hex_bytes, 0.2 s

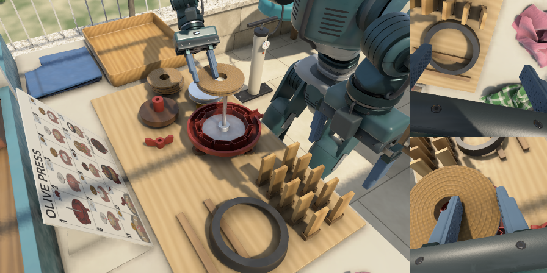R -4 439 649, 26 67 -70, -94 -1 -35, 43. L 229 389 330, 0 100 0, 51 0 -86, 110. Base. Camera 694, -1 71 70, 100 1 0

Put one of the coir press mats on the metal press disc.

7AE7D990B800800800B39800800800800800800000800800800
